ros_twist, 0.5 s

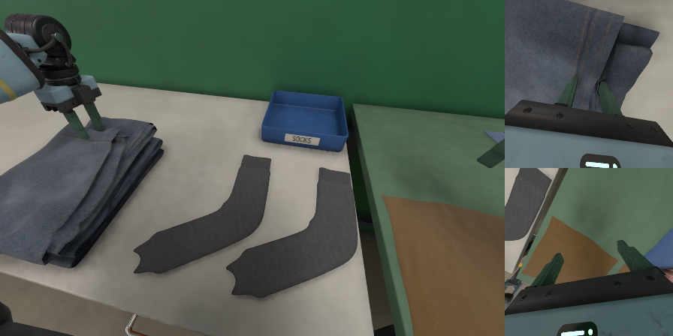R 554 -347 1015, 13 1 -99, 70 -71 9, 100. L 591 508 915, -9 1 -100, 100 -4 -9, 39. Base. Head 10 45. Camera 221 14 1224, 70 12 -71, 17 -98 0

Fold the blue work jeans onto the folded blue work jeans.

right_twist: {linear: {x: 0.000, y: 0.000, z: 0.000}, angular: {x: 0.00, y: 0.00, z: 0.00}}
right_gripper: {position: 0.100}
left_twist: {linear: {x: -0.014, y: 0.000, z: 0.000}, angular: {x: 0.00, y: 0.00, z: 0.00}}
left_gripper: {position: 0.030}
cmd_vel: {linear: {x: 0.000, y: 0.000}, angular: {z: 0.000}}
head: {pan: 0.00, tilt: 0.00}
